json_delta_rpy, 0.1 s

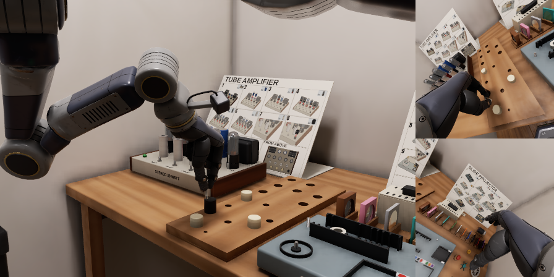R 481 -314 332, 0 0 -100, 100 0 0, 96, tips 15 -12 123, 21 106 124, 4 106 125, -13 107 122, -28 104 102. L 357 126 101, 0 0 -100, -99 -14 0, 0, tips 16 -38 124, 17 -55 125, 7 -45 63, -10 -43 56, -22 -42 51. Base. Camera -147 -355 342, 71 67 -22, 69 -73 0

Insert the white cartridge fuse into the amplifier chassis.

{"right": {"position": {"x": 0.3, "y": 0.5, "z": 0.0}}, "left": {"position": {"x": 13.2, "y": 11.4, "z": 2.7}, "rotation": {"roll": -0.1, "pitch": -0.1, "yaw": -3.8}}}
